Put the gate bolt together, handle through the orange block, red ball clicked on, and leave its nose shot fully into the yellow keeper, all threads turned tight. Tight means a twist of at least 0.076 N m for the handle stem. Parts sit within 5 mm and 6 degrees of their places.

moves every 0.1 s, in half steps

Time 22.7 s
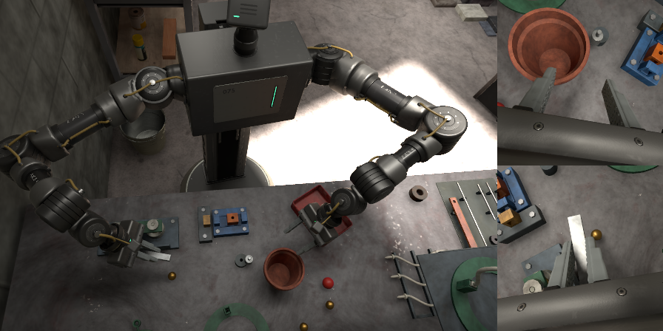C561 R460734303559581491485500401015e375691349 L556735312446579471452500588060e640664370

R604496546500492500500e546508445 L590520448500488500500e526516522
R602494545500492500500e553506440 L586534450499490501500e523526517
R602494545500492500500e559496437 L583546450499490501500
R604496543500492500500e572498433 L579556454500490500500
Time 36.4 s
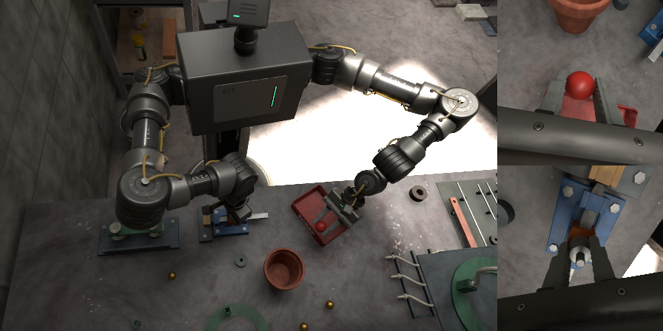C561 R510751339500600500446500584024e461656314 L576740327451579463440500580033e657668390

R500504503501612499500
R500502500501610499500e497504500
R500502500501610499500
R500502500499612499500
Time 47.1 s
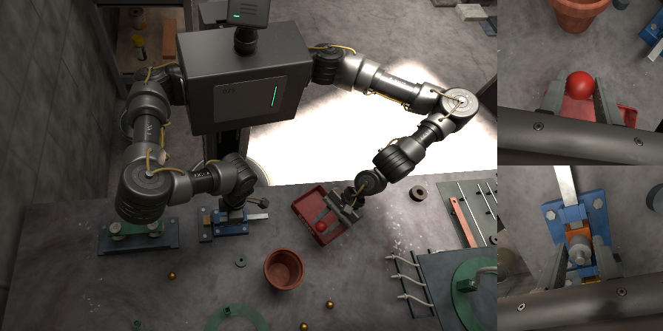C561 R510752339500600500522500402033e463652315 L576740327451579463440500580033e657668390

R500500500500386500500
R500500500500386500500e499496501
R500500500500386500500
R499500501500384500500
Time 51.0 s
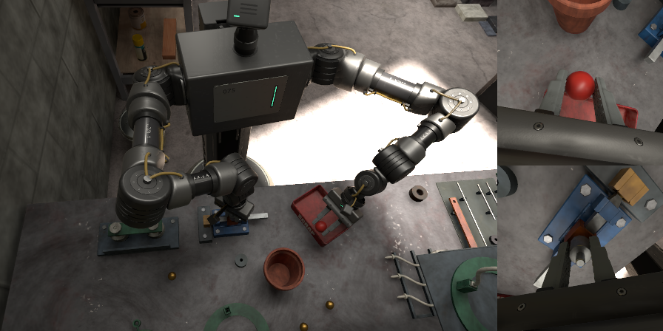C561 R510752339500600500420500560025e462655314 L576740327451579463440500580033e657668390

R501500501500614500500
R500500500499614499500
R500500500500614497500
R499500501501614499500
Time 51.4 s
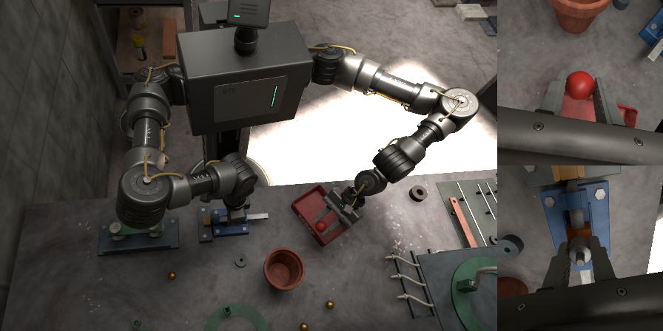C561 R510752339500600500490500599025e461656314 L576740327451579463440500580033e657668390

R500500500501614499500e497500500
R500500500500614500500
R500500500500608500510
R500500500500568500508
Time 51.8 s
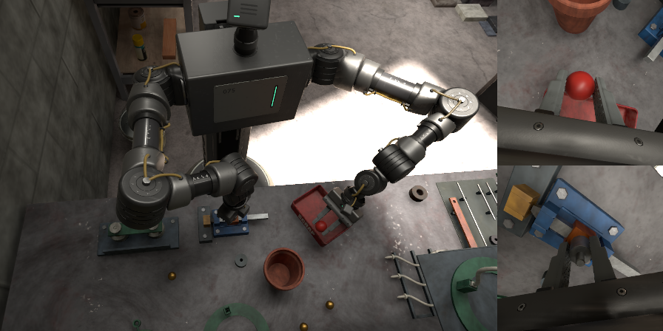C561 R510752339500600500563500578025e461657313 L576740327451579463440500580033e657668390

hold
R500500500500504500500
hold
hold
R499498501500454500500
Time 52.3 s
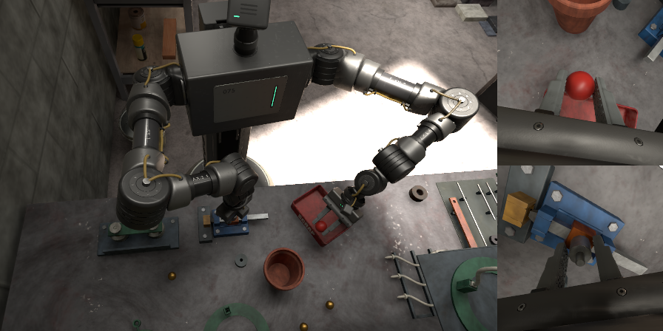C561 R510752339500600500566500575033e461657313 L576740327451579463440500580033e657668390

R499500501500406500500e501494501
R500500500500386500500
R500500500500386500500
R500500500500386500500e501494501
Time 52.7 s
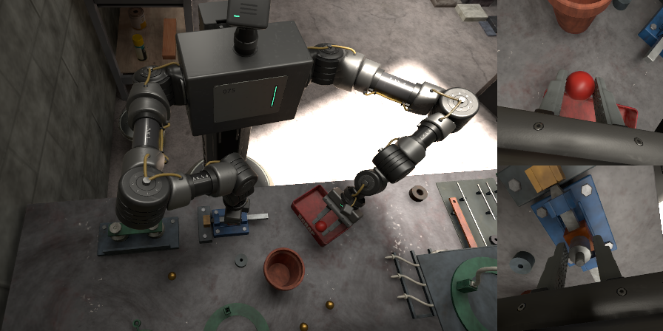C561 R510752339500600500498500600033e461657314 L576740327451579463440500580033e657668390

R500500500499386499500
R500498500499386499500
R499500501499386501500
R500500500499386501500e506492503
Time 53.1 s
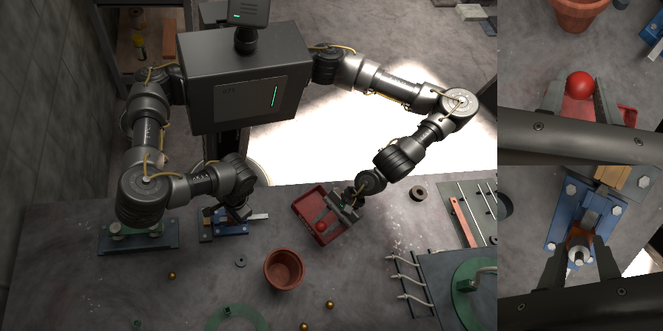C561 R510752339501600500425501566033e461656314 L576740327451579463440500580033e657668390

R500500500500384500500
R500500500500384500500
R500500500500386500500e501494501
R500500500500386500500
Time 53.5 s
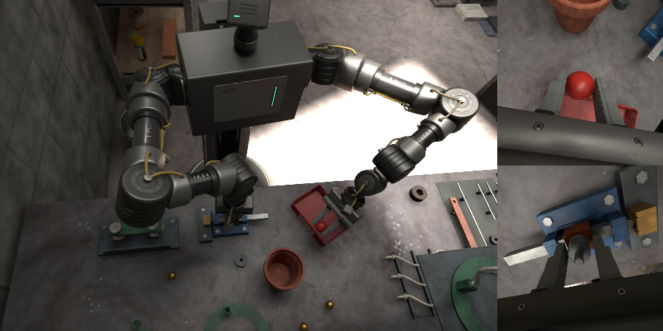C561 R510752339500600500401500489033e462655314 L576740327451579463440500580033e657668390

R500498500500386500500
R500500500499384499500
R500500500499386499500e504494504
R499500501499386501500
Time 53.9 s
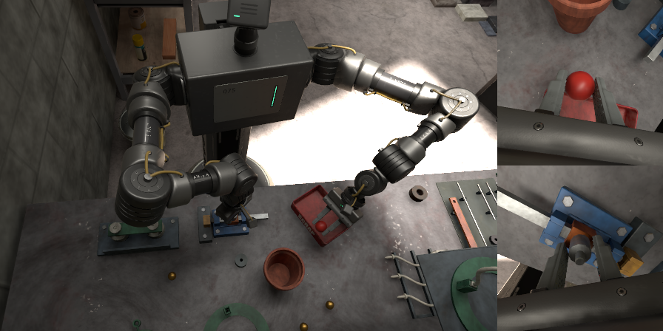C561 R510752339501600500442500419033e462654314 L576740327451579463440500580033e657668390

R499498501499386501500
R500500500500386500500
R500500500500386500500e499494501
R500500500500384500500
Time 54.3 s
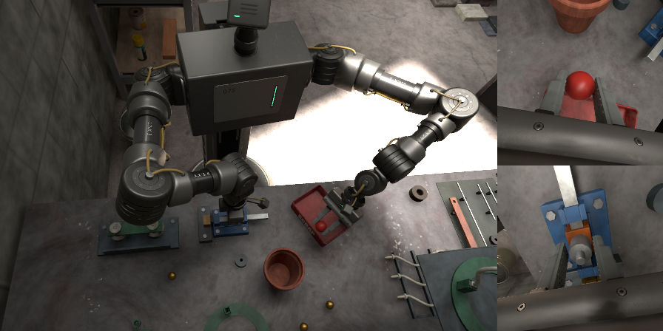C561 R510752339500600500521500402033e462653315 L576740327451579463440500580033e657668390

R500500500500386500500
R500500500500386500500e501494501
R500500500500386500500
R500498500500386500500
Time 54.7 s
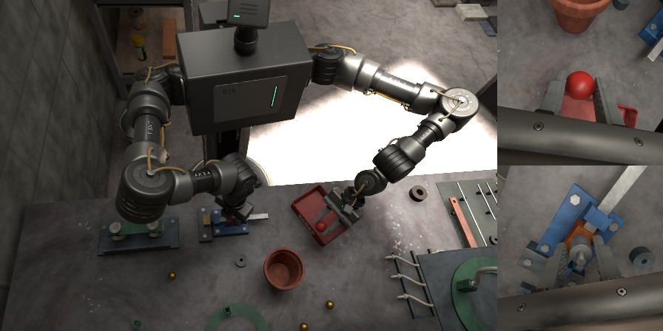C561 R510752339501600500581499441033e463652315 L576740327451579463440500580033e657668390

R499500501500386500500
R500500500500384500500e503492503
R500500500499392501500
R500498500499432501500
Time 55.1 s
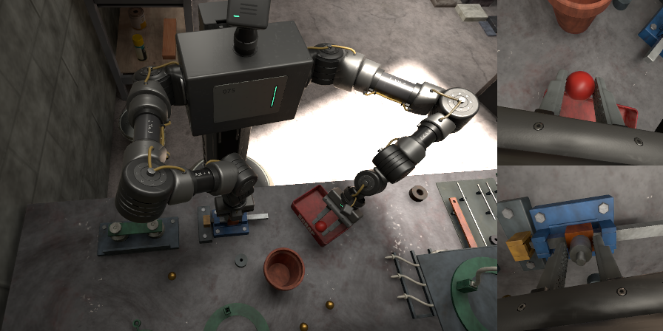C561 R510752339500600500596500529033e463651315 L576740327451579463440500580033e657668390

R499500501500472500500
hold
R499500499500500500489
R500500500500502500500
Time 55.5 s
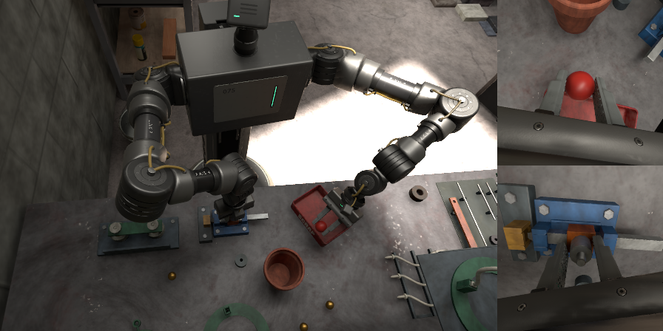C561 R510752339500600500591500540028e463651315 L576740327451579463440500580033e657668390

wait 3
R500500500500500500496
hold
hold
R500500500500546500500
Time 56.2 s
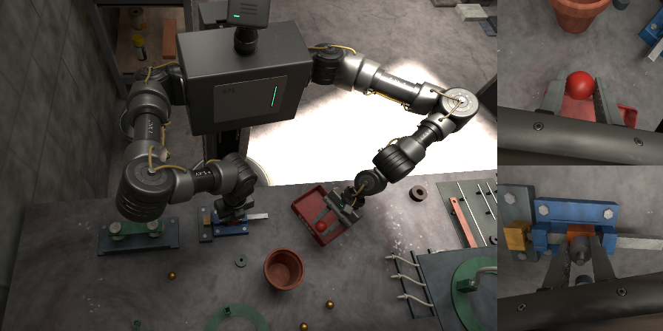C561 R510752339500600500592500540025e463651315 L576740327451579463440500580033e657668390

R500500500500592500500
R500500500500614500500e499502499
R500500500500614500500
R500500500500614500500
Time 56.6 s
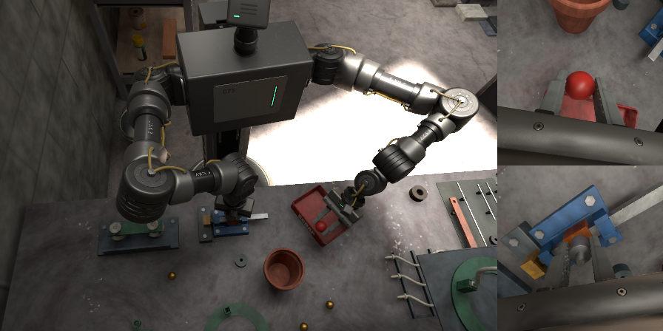C561 R510752339500600500595500467025e463652315 L576740327451579463440500580033e657668390

R500500500501614499500e496502499
R499500501501614499500
R499500501500614500500
R500500500500612500500
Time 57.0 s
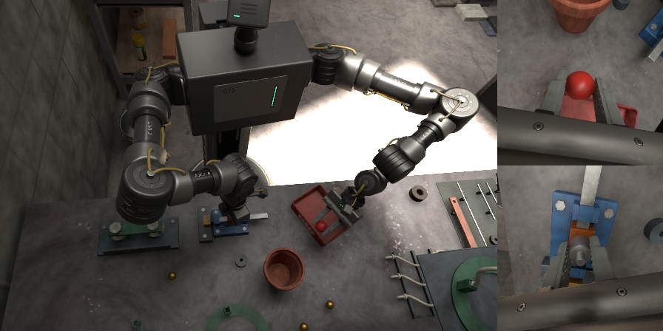C561 R510752339500600500540500408025e463653315 L576740327451579463440500580033e657668390

R500500500500616500500e494500497
R500500500499616499500
R500500500499614499500
R500500500501614499500
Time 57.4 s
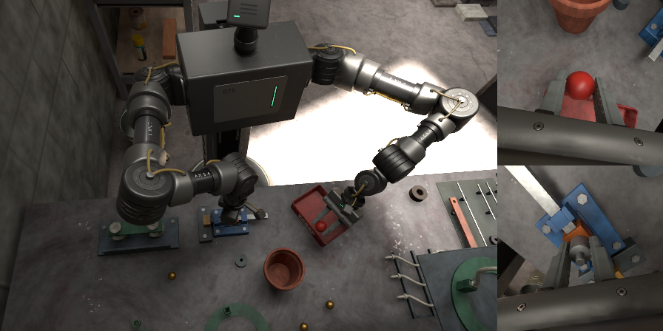C561 R510752339500600499459499409025e462654315 L576740327451579463440500580033e657668390

R500500500501616499500e496502499
R500500500500616500500
R499500501499614499500
R499500501500614497500
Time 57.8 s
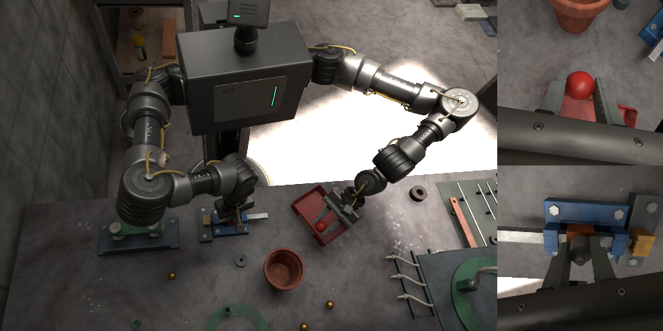C561 R510752339500600499405500470025e462655314 L576740327451579463440500580033e657668390

R500500500501614499500e497502500
R501500501501614499500
R501500501500614500500
R501500501500614500500
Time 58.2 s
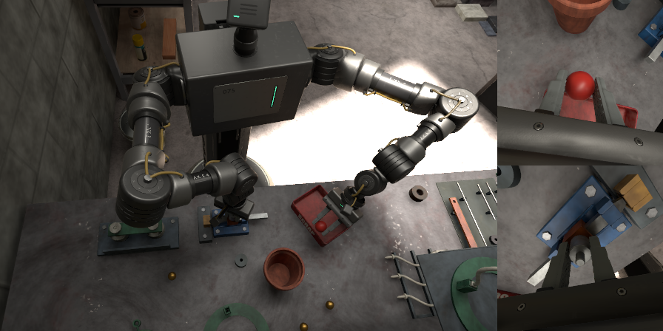C561 R510752339500600500414500550025e462655314 L576740327451579463440500580033e657668390

R500500500501614499500e497502500
R499500501501614499500
R499500501500616500500
R500500500500616500500
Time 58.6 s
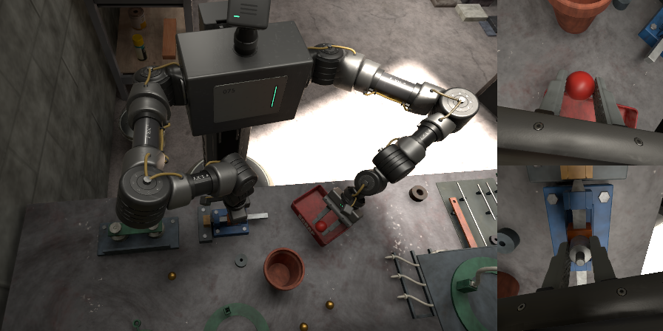C561 R510752339500600500480500598025e461656314 L576740327451579463440500580033e657668390

R500500500500614500500e499502499
R500500500500616500500
R500500500500608500510
R500500500500568500508
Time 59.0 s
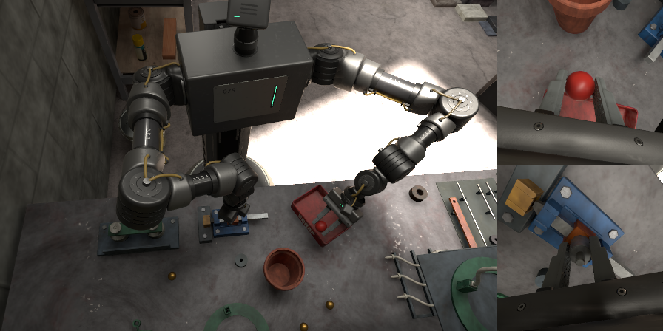C561 R510752339500600500557500582025e461657313 L576740327451579463440500580033e657668390

R500500500499526499500
hold
hold
hold
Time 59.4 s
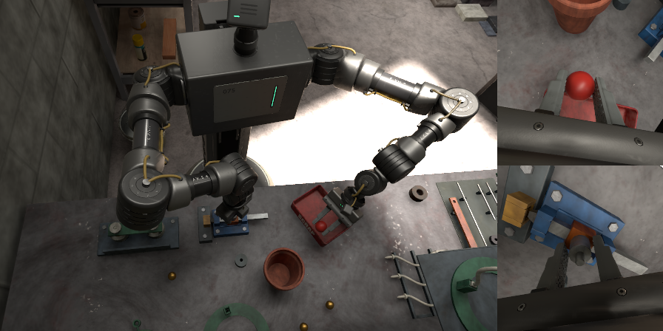C561 R510752339501600499566500575033e461658313 L576740327451579463440500580033e657668390

R500500500500456500500e503492503
R500500500500412500500
R500498500500392500500
R500498500500390500500
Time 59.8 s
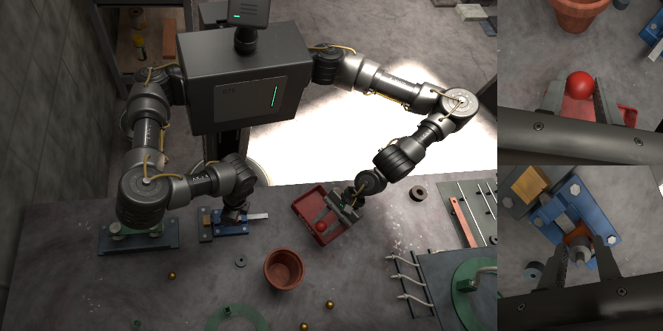C561 R510752339501600500521500598033e461657313 L576740327451579463440500580033e657668390

R500500500499392501500e504494501
R500500500499392501500
R500500500500390500500
R499500501500390500500e503496503
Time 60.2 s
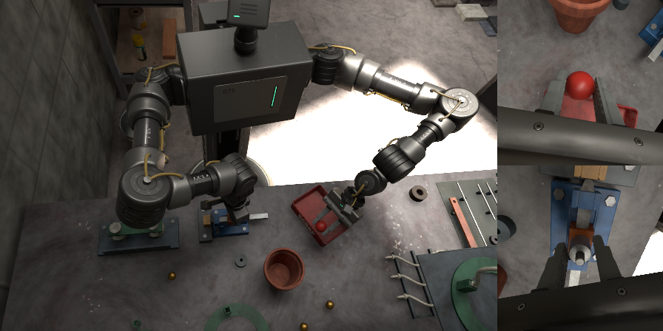C561 R510752339501600500445500584033e461656314 L576740327451579463440500580033e657668390

R499500501500392500500
R500500500499392501500
R500500500500390500500e503494503
R500500500500392500500
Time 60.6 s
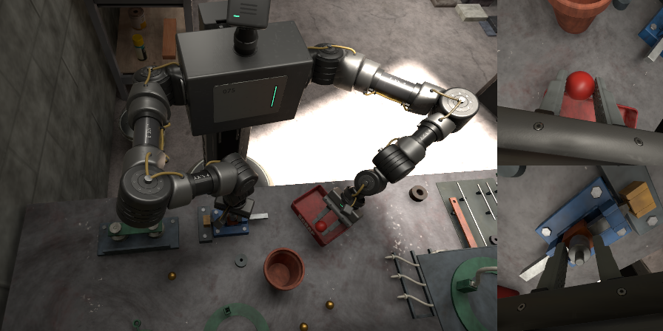C561 R510752339500600500405500530033e462655314 L576740327451579463440500580033e657668390

R500498500500392500500
R500500500499392499500
R500500500499390499500e503496503
R500500500500390500500
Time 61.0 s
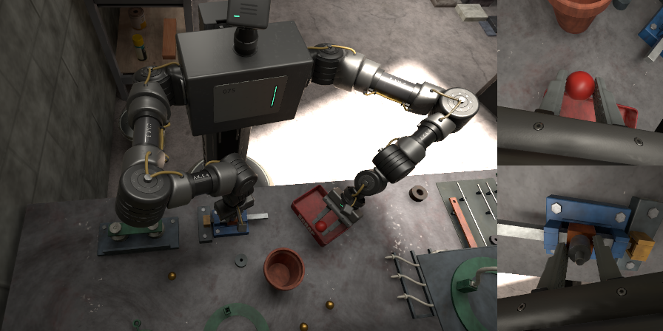C561 R510752339501600500412501453033e462654314 L576740327451579463440500580033e657668390

R500498500499390501500
R500500500500390500500
R499500501500392500500e503494503
R497500500500392500500
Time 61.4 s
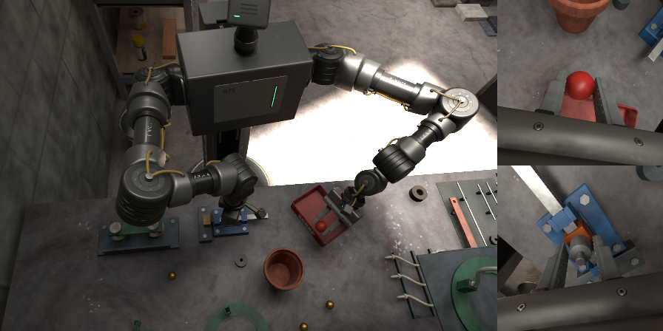C561 R510752339500600500482500402033e462654314 L576740327451579463440500580033e657668390

R500500500500392500500
R500500500500392500500e503494503
R500500500500392500500
R500498500500398500500
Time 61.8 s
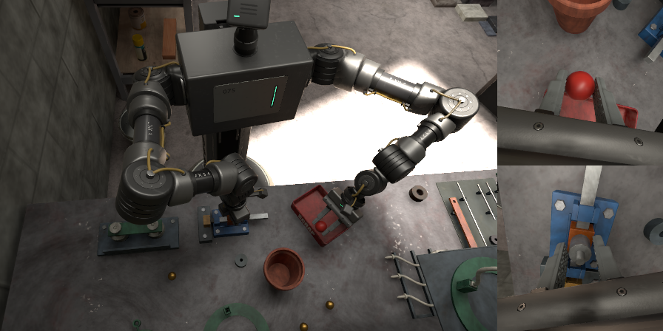C561 R510752339500600500557500418033e463652315 L576740327451579463440500580033e657668390

R500500500500436500500
R500500500500476500500
R499500501500496500500
R499500501500500500489
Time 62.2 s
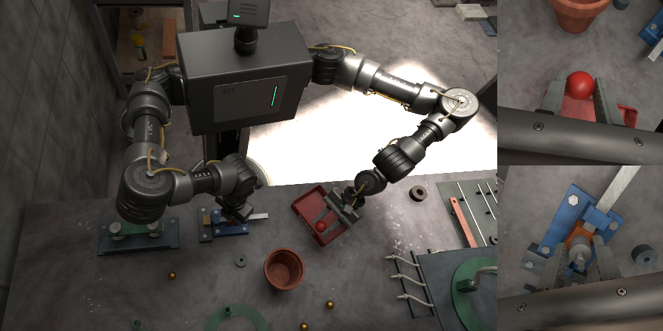C561 R510752339500600500578500438033e463652315 L576740327451579463440500580033e657668390

R500500500
hold
hold
hold
hold
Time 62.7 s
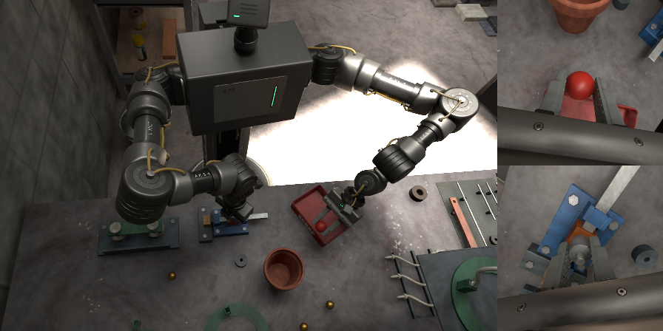C561 R510752339500600500578500438025e463652315 L576740327451579463440500580033e657668390

R500500500500546500496
R500500500500590500500e500500500
R500500500500610500500
R500500500500610500500
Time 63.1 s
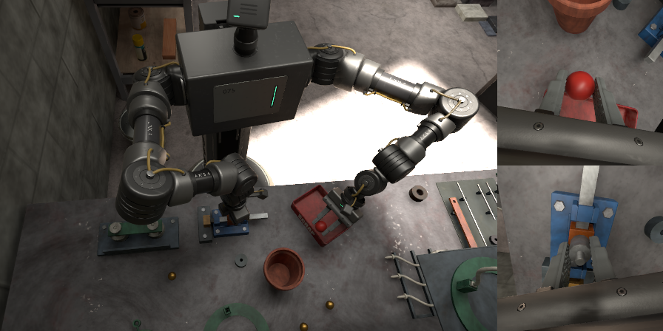C561 R510752339500600500537500407025e463653315 L576740327451579463440500580033e657668390

R500500500500612500500
R500500500500612500500e500500500
R500500500500610500500
R499500501500610500500
